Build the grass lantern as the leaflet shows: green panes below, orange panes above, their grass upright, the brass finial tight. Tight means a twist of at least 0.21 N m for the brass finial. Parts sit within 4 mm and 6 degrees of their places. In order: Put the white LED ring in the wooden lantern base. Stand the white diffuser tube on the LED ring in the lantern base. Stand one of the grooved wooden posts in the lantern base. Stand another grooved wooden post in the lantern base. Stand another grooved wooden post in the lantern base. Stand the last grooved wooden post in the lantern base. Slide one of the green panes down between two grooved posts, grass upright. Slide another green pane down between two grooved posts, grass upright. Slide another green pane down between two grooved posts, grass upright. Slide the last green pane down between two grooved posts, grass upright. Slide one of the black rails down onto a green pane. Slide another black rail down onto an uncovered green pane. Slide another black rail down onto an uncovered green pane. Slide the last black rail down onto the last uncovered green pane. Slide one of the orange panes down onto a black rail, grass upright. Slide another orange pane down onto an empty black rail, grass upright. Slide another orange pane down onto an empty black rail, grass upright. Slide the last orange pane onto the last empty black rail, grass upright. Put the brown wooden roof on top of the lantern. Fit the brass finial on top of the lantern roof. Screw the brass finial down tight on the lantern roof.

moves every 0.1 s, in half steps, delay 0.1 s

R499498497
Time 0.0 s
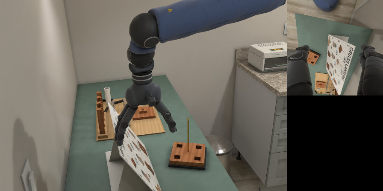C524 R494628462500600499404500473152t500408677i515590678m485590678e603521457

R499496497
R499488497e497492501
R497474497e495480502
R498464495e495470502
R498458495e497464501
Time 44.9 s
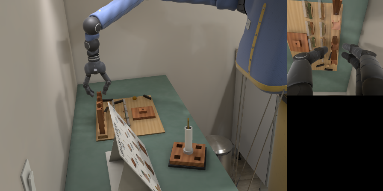C524 R427662628500600500401500486042t500467677i515531678m485532678e503540698

hold
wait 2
R504508495t500502500i500499500
R505520494t500507498i500495499m500496499
R504532495t500502500i500499500m500499500
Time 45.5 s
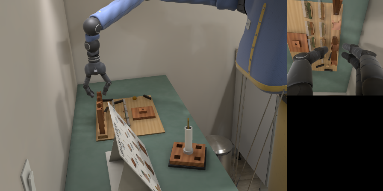C524 R427664627500600500401500486039t500469677i515530678m485531678e502542698

R502538495t500506498i500495499m500495499
R502530495t500499501i500499501m500498501
R504518495t500503500i500498500m500499500
Rt500498501i500501501m500500501
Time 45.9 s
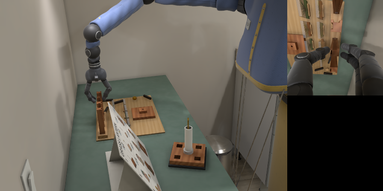C524 R427672627500600500401500486033t500473676i515527678m485528678e501546697

R504498500
Ri500501500
hold
Rt500504500i500495500m500496500
Rt500505500m500495500
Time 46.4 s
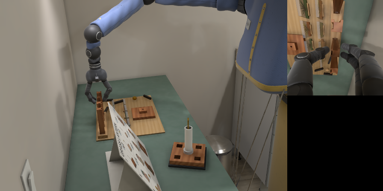C524 R428672627500600500401500486034t500471676i515528678m485528678e502546697

Ri500495500m500495500
Rt500505500i500494500m500495500
Rt500505500i500494500m500495500
Ri500494500m500495500
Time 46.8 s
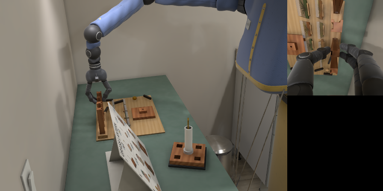C524 R428672627500600500401500486023t500477677i515522678m485522678e502546697

Rt500501500i500498500m500499500
Rt500506498i500495498m500496498
Rt500512495i500491496m500492496
Rt500516494i500488495m500489496
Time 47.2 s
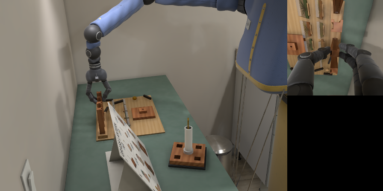C524 R428672627500600500401500486019t500478677i515520678m485520678e502546697

Rt500515494
Ri500488496
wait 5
R502494496
hold
hold
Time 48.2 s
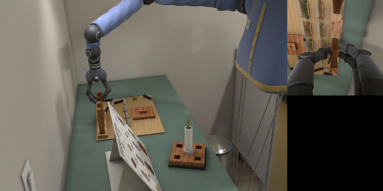C524 R427671627500600500401500486018t500479676i515520678m485520678e502546697

hold
R503484499e498494495
R503464499e501482498
R503436497e504470502
R506412496500498500500e507456503
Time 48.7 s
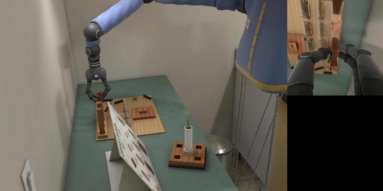C524 R427666627500600500401500486018t500479676i515520678m485520678e502542698

R509388491500492500500e509440500
R515382487503486499500e509440495
R521382477503480499500e509438491
R530392467501476498500e508438486
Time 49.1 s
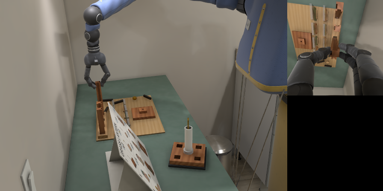C524 R430643625499600500402499478018t500479676i515520678m485520678e505527699

R541410457501476498500e512420477
R551430448501476498500e514404463
R562452440501474498500e510428463
R569476432501474498500e501468472
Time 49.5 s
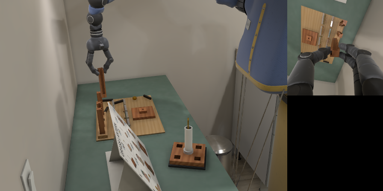C524 R439625615499600501408499460018t500479676i515520678m485520678e509508694

R575502424501474498500e491494472
R580518419499472497500e486504468
R584530415499470497500e482510461
R587534414501468498500e479514453
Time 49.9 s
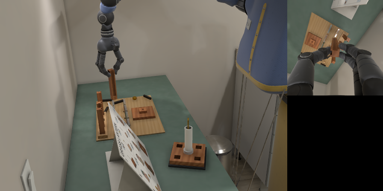C524 R456627598500600501419500441018t500479676i515520678m485520678e507507686

R587534414501468498500e478516451
R587536414499470497500e478518446
R587536414498470499500e478518440
R587534414498468499500e479518434
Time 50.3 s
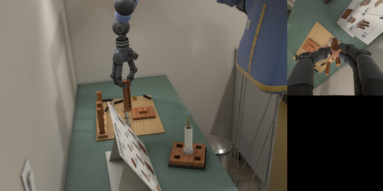C524 R474635579500600502435501424018t500479676i515520678m485520678e502509673

R586534416499468497500e480520427
R585536417499470497500e481522426
R586536416500470500500e483524420
R586534416500470500500e485526415
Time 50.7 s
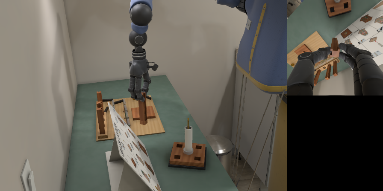C524 R493644561500600502456502410018t500479676i515520678m485520678e498512654

R586536416499470497500e488526414
R583536417498472499500e491526411
R582538418500480500500e493536407
R580540424500486500500e496538411
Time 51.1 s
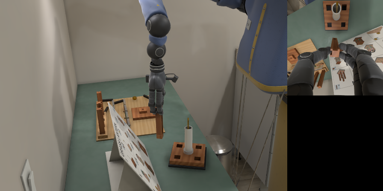C524 R513654540500600502478502403018t500479676i515520678m485520678e496518632

R563536438498492499500e499536428
R546532457e500532452
R525530478
R508524492
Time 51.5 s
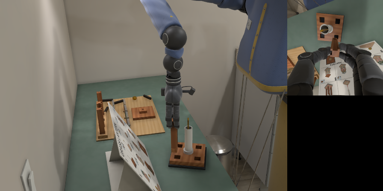C524 R523661530500600502481502402018t500479676i515520678m485520678e496525619

R503512499
R502502501
hold
hold
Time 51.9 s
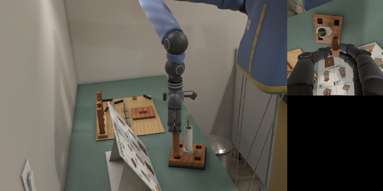C524 R523664530500600502481502402018t500479676i515520678m485520678e496526619

hold
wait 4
R503500499
hold
hold
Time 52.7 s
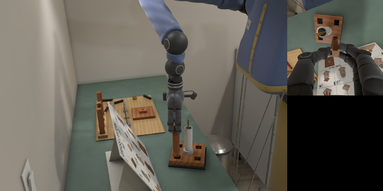C524 R523664530500600502481502402018t500479676i515520678m485520678e496527620

R502498496
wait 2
R504500495
R509500491
R509502491
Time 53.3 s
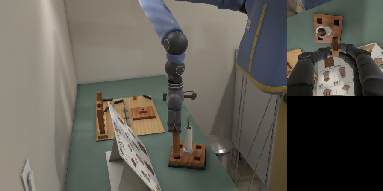C524 R523665529500600502481502402018t500479676i515520678m485520678e496527618

hold
R503502499
R503506499
R503508499
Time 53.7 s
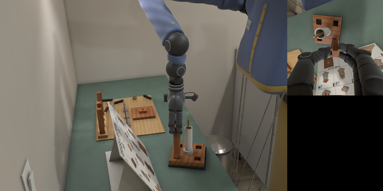C524 R524666529500600502481502402018t500479676i515520678m485520678e496528618

R503508499
R503508499
R503508497
R503508499
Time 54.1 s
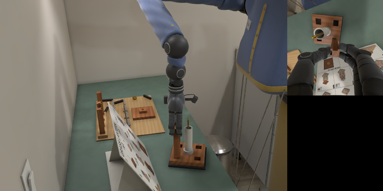C524 R524668529500600502481502402018t500479676i515520678m485520678e495530617

R504508502497500501500
R503506503
R503506503497500501500
R503506499
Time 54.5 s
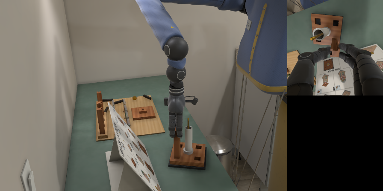C524 R524670529500600500481500402018t500479676i515520678m485520678e495532619

R503506499e501500498
R502504496e501502494
R503498497e498506505
Re498510504
